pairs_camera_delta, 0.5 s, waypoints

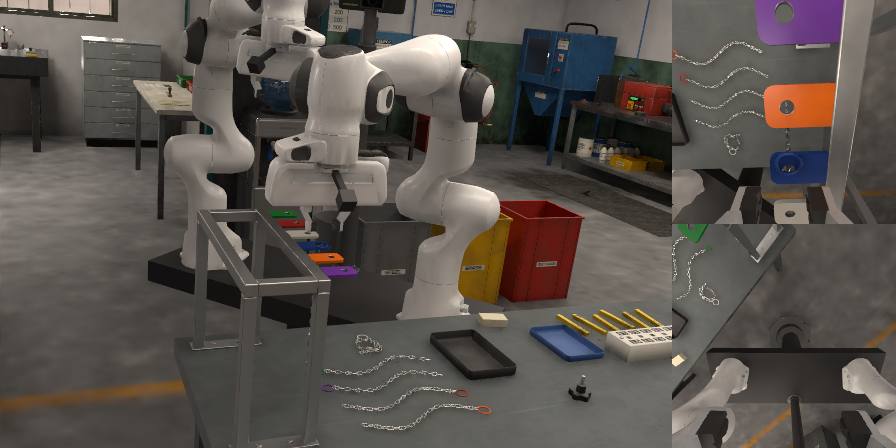R -122 -273 1520, -9 95 29, -88 -21 42, 80. L -19 -1 1189, -9 95 29, -94 1 -33, 32. Camera 667, 9 -95 -29

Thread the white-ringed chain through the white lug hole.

R: position x=+0 y=+0 z=+0 | L: position x=+26 y=-27 z=+54 rotation rx=+0.1 ry=+0.0 rz=+0.0
